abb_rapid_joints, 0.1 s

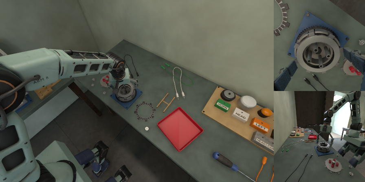R joints -9 27 1 104 11 41 135, 541 120 67, 14 16 -98, -72 69 1, 127. Torso joints 301. Base. Camera 316 -253 689, 35 41 -84, 66 -75 -9
MoveAbsJ [-8.8,26.5,0.5,104.1,11.2,40.7,135.0], vmax, fine, tool0;
g_MoveTo 127.1;
Set_torso [301.5];
Set_base [0.0,0.0,0.0];

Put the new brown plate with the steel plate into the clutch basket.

MoveAbsJ [-8.7,26.7,0.5,104.3,11.3,40.4,134.8], vmax, fine, tool0;
g_MoveTo 121.5;
